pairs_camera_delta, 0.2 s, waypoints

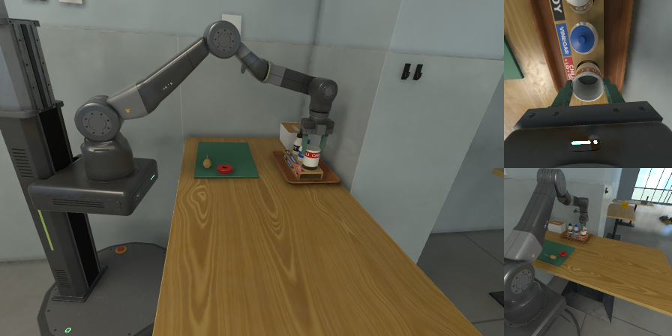R 227 -64 995, -7 90 44, 99 -1 17, 57. Base. Camera 469, 6 -90 -44

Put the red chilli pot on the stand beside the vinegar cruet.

position x=-1 y=+10 z=+6 grip=-10 | base forward=+0 left=+0 turn_left=+0.0
